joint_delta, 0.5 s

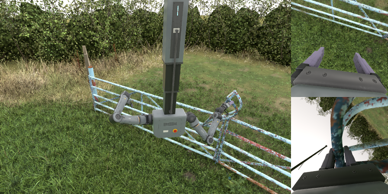R joints -19 32 71 120 -3 -41 -22, 252 -816 1152, 44 -88 20, 61 13 -78, 32. L joints 54 127 -14 131 -69 44 -80, 302 416 1152, 48 -20 -86, -49 -87 -7, 94. Torso joints 286. Base. Camera -1381 327 2174, 88 -6 -48, -8 -100 -1

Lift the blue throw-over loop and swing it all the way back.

R516597294581767418220468 L497499502498501499500500
